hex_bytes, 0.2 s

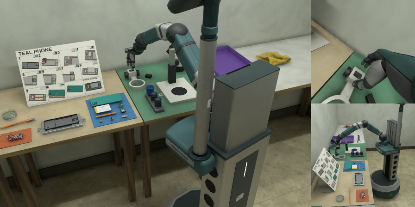R -164 864 1692, -14 99 -5, -35 0 94, 57, tips 15 11 124, 21 83 125, 4 83 125. Base. Camera 947, -1 56 83, 100 2 0

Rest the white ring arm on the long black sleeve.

7EA80B879800800800679800800800800800800800800800800800800
